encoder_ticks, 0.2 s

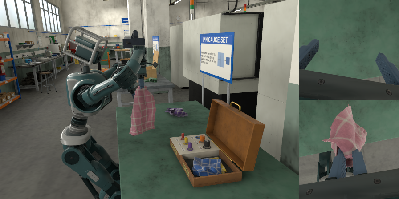R joints 122 46 -84 113 -57 106 -107, 343 -168 353, 0 0 -100, 2 -100 0, 13. L joints 107 59 -94 141 -94 82 -117, 350 170 204, 32 -10 -94, -34 -94 -1, 110. Torso joints 367. Base. Camera 208 -1462 634, 13 96 -26, 99 -15 -5
3436,2567,1090,3335,1397,3258,826,13,3269,2720,982,3648,983,2976,714,110,367,0,0,2048

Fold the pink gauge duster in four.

3436,2566,1090,3335,1396,3257,826,6,3269,2720,982,3648,984,2977,715,110,367,0,0,2048
